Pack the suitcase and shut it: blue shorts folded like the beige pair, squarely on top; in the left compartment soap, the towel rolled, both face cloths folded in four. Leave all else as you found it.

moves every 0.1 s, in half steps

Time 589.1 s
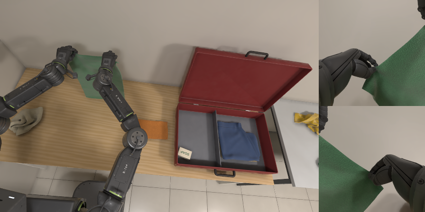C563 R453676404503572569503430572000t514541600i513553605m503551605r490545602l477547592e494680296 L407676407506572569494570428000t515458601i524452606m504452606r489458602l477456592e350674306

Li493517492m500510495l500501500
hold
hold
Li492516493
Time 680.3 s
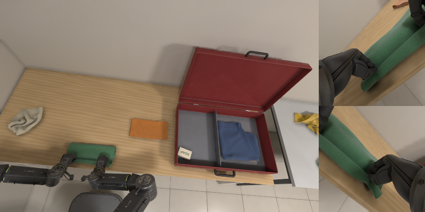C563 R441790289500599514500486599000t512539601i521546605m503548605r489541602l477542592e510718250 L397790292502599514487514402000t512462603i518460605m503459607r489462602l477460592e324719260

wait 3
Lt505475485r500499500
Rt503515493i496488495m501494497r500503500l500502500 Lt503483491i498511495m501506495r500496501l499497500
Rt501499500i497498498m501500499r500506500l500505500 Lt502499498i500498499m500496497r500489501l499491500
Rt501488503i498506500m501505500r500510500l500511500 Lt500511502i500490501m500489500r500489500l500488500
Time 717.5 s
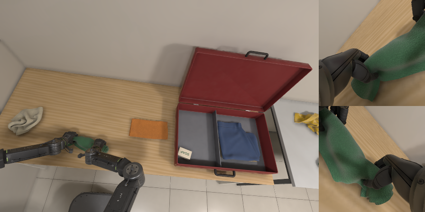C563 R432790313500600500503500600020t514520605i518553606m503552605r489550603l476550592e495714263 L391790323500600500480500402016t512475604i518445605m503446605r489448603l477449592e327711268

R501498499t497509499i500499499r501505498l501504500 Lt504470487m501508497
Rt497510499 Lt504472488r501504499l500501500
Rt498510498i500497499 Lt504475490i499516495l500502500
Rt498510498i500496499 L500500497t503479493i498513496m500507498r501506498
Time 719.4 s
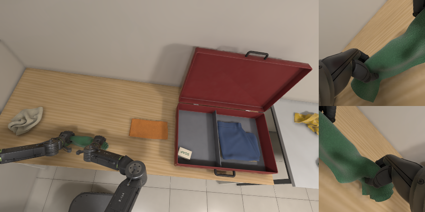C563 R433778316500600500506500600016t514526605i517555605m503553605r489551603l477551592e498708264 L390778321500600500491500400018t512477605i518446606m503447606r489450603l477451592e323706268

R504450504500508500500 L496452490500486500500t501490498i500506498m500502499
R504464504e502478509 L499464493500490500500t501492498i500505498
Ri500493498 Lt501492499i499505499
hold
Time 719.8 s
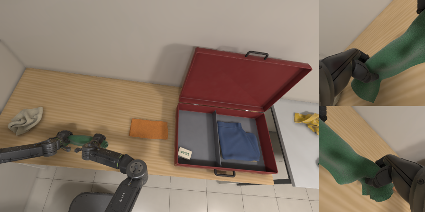C563 R434772317500600500509500600016t513526605i518555605m503553605r489551603l477551592e499705265 L390772320500600500497500400020t512478605i518445606m503447605r489450603l477452592e322704268

Lt501488497i499507498
R500498497 L500498497t501488497
Lt501490498i500506499
Lt501491499i500505499
Lt501490498i500506499
hold
Lt501491498
R503492497 L503492497t501492499i500505499
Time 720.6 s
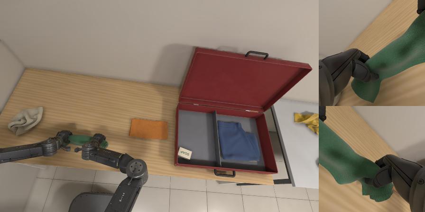C563 R434772317500600500510500600016t513526605i518555605m503553605r489551603l477551592e499704265 L390772320500600500497500400020t512479605i518446606m503447605r489450603l477452592e322704268

R510476499503500500500 L509474498504500502500
R516456499507500499500 L516456499507502502500t501493499r500502499e504480510
R520444501510498499500 L520444501508502500500l500501500e505476512
R521438499510498499500 L523438501510502499500e501474510
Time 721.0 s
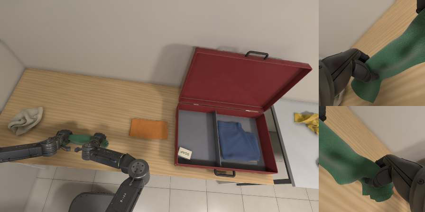C563 R436767317501600503509497600016t513526605i518555605m503553605r489551603l477551592e501702265 L391767320500600503496503400020t512479606i518445607m503447605r489450603l477452592e322702269

R523438501510498499500 L521438499510502499500e504476510
R520438501510498499500 L521436499510502499500
R520438501510498499500 L521438499511502500500
R521436499510498499500 L523438501511502500500
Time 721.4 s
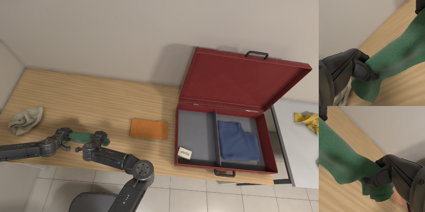C563 R439757318501600509508491599016t513526605i518555605m503554605r489551603l477551592e506697263 L395757321501600508495508400020t512479606i518445607m503447605r489450603l477453592e322698270

R521436499510496499500t501516495 L523438501511502500500
R521442499508498500500i500492498 L520442501508502500500
R513460499506498500500 L513460499506502500500
hold
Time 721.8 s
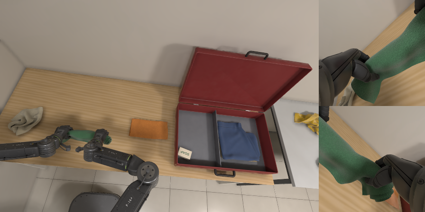C563 R442748318501599513507487599015t514526605i518555605m503554605r489551603l477551592e511693261 L398748321500599513494513401020t513479606i518445607m503447605r489450603l477453592e324695271

L501492499
Rt500515495i499492498
hold
Rt500514496
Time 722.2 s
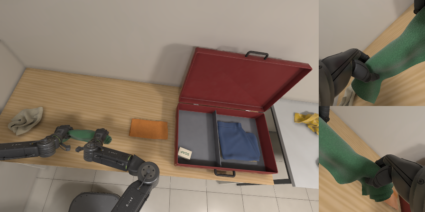C563 R443747318501599514506486599016t514526605i517555605m503554605r489551603l477551592e511693261 L398747321501599514494514401020t513479606i518445607m503447605r489450603l477453592e324695272

B502498497
B507493492
Rt500514496i500493498 B513487484
R507502502t500513496l500499500 B519481475
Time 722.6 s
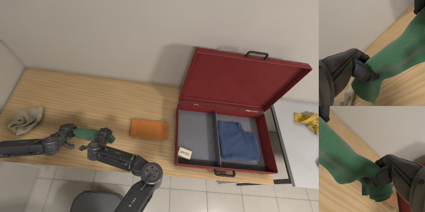C563 R450747320502599514509486599016t514526605i518555605m503554605r489551603l477551592e515693262 L406747325501599514491514401020t513479606i518445607m503447605r489450603l477453592e329695276

B525475467
Rt500512496 B531469461
L503498497 B536464455
Rt500513496 B539459449
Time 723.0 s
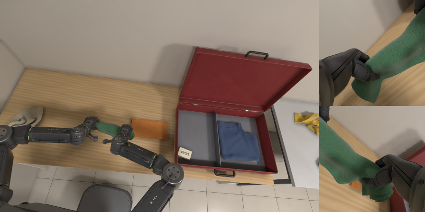C563 R481747328503599513521486597016t513525605i518555605m503554605r489551603l477551592e537693261 L438747337503599513479514403020t513479606i518445607m503447605r489450603l477453592e353695296

Rt501515496 B542455444
Rt501517495i500492498 B545452440
B548450437
Rt501515495 B549448435
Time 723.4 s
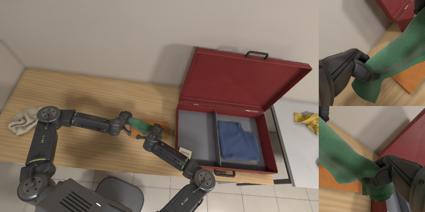C563 R528747330505599513538486592016t513526605i518555605m503554605r489551603l477551592e569693255 L487747347505599513462514408020t514479606i518445607m503447605r489450603l477453592e394695322

Rt501514496i499493498 B550447434
Rt501513496 B550447435
Rt501512496i499494498 B549448436
B547450438
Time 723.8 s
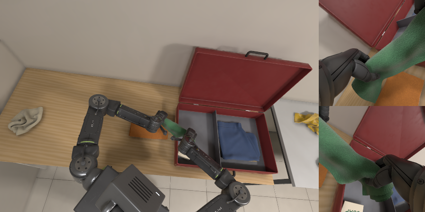C563 R577747325508599511555486583016t512525605i517555605m503554605r489551603l477551592e604693243 L540747349507599511446514417020t515479606i518446607m503447605r489450603l477453592e444695341

B544453441
Rt501515496i500493499 B541456445
Rt502519494i500491498m500496499 B538460450
Rm500495499 B534465456
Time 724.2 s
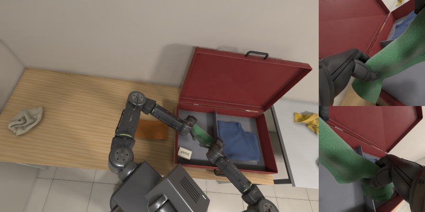C563 R617747312509599510567486573016t512526605i518554605m503553605r489551603l477551592e631693227 L584747342509599510433514427020t515479606i518446607m503447605r489451603l477453592e490695350

Rt502518494 B529471463
Rt502515496i500493498m501496499 B523477470
Rt502512497i500495499m501497499r501497499 B517483478
Rt502510497i500496499m500498499 B511489486
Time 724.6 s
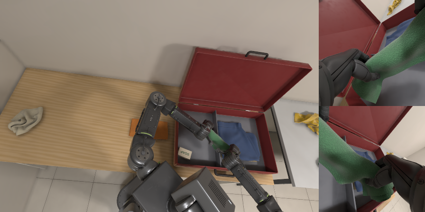C563 R636747303510599509573486567016t512525605i518554606m504553605r489551603l477551592e645693216 L606747336510599510428514432020t515479606i518446607m503447605r489451603l477453592e515695352

Rt501509498l500499500 B505495493
Rt501508498i500497499
Rt501507498
hold
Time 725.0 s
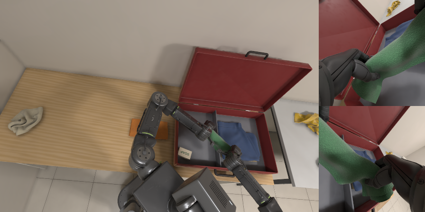C563 R637747303510599509573486567018t512524605i518555606m503553605r490551603l477550592e647693214 L607747335510599510427514433020t515479606i518446607m503447605r489451603l477453592e519695352

Rt501509498
Rt501513497i499494499
Rt501518495i499492498m501496499
hold
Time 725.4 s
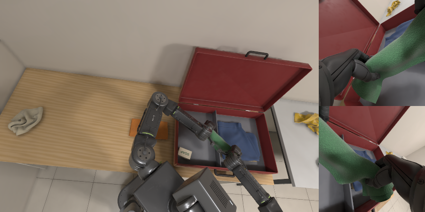C563 R637747303510599509573486567016t512525605i518554606m503553605r490551603l477550592e647693214 L607747336510599510427514433020t515479606i518446607m503447605r489451603l477453592e519695352

Rt502515496i500493498
Rt501512497i500494499m500497499
Rt501510497i500496498m500498499
Rt501509498i500496499
Rt501508498i500497499
hold
Rt501511497i499495499 L500498500500502500500
